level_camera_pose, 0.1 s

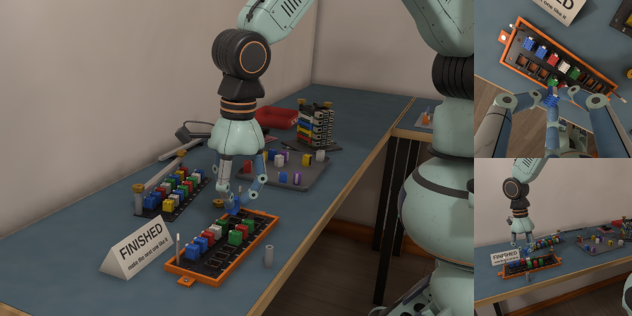R 10 360 797, 0 100 0, 40 0 92, 17, tips 0 -17 146, 15 8 147, -15 8 146. Base. Camera 465, 2 34 94, 100 -5 0
R503590449500600500540500592017t500500500i500500500m500500500 B500500500

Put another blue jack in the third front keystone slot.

R502598444500600500544500590003t500506498i490495496m509496496
